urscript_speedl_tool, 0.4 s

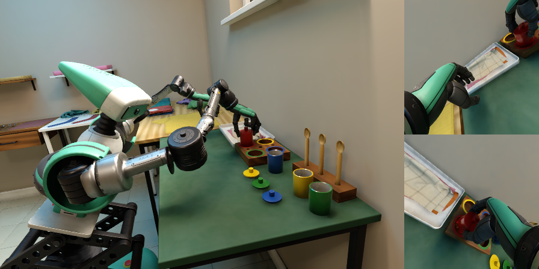R 144 322 931, 0 100 1, 99 0 17, 44, tips 15 17 124, 24 75 125, 6 77 125, -10 43 56, -22 42 51. L 8 287 1138, 18 98 2, -98 18 -11, 41, tips 14 -19 124, 21 -75 125, 4 -75 126, -13 -75 122, -28 -77 109. Base. Camera 1189, -4 31 95, 99 11 0

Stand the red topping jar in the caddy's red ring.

speedl(in_tool([0.001, -0.001, 0.026, 0.00, 0.00, 0.00]), a=5) # right
rq_move(177) # right
set_thumb([0.000, 0.000, 0.000]) # right
set_index([0.000, 0.000, 0.000]) # right
set_middle([0.000, 0.000, 0.000]) # right
set_ring([0.000, 0.000, 0.000]) # right
set_little([0.000, 0.000, 0.000]) # right
speedl(in_tool([0.000, 0.000, 0.000, 0.00, 0.00, 0.00]), a=5) # left
rq_move(146) # left
set_thumb([0.000, 0.000, 0.000]) # left
set_index([0.000, 0.000, 0.000]) # left
set_middle([0.000, 0.000, 0.000]) # left
set_ring([0.000, 0.000, 0.000]) # left
set_little([0.000, 0.000, 0.000]) # left
set_base([0.000, 0.000, 0.000])
